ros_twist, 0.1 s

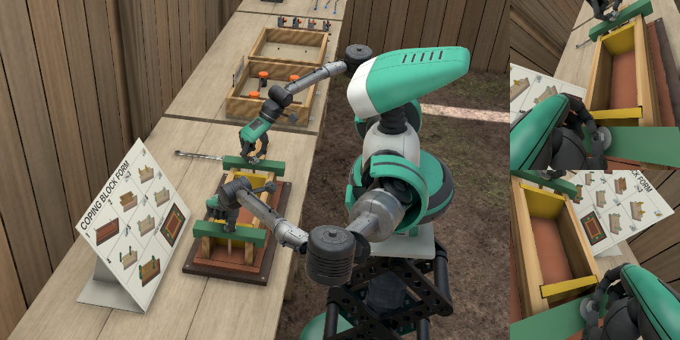R 442 -169 137, 0 0 -100, 73 69 0, 5, tips 18 31 107, 19 60 110, 7 43 66, -10 41 58, -22 40 53. L 443 177 136, 0 2 -100, -53 85 2, 5, tips 17 -31 107, 19 -58 108, 6 -44 66, -10 -41 58, -21 -41 53. Base. Camera 156 1352 1148, 15 -81 -56, -98 -20 3

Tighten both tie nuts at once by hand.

right_twist: {linear: {x: -0.005, y: -0.006, z: 0.001}, angular: {x: 0.06, y: 0.01, z: -1.76}}
right_gripper: {position: 0.000}
right_thumb: {thumb_x: 0.000, thumb_y: 0.000, thumb_z: 0.000}
right_index: {index_x: 0.000, index_y: 0.000, index_z: 0.000}
right_middle: {middle_x: 0.000, middle_y: 0.000, middle_z: 0.000}
right_ring: {ring_x: 0.000, ring_y: 0.000, ring_z: 0.000}
right_little: {little_x: 0.000, little_y: 0.000, little_z: 0.000}
left_twist: {linear: {x: -0.006, y: -0.001, z: 0.000}, angular: {x: -0.03, y: 0.03, z: -1.68}}
left_gripper: {position: 0.000}
left_thumb: {thumb_x: 0.000, thumb_y: 0.000, thumb_z: 0.000}
left_index: {index_x: 0.000, index_y: 0.000, index_z: 0.000}
left_middle: {middle_x: 0.000, middle_y: -0.010, middle_z: -0.011}
left_ring: {ring_x: -0.010, ring_y: -0.007, ring_z: -0.014}
left_little: {little_x: 0.000, little_y: 0.000, little_z: 0.000}
cmd_vel: {linear: {x: 0.000, y: 0.000}, angular: {z: 0.00}}
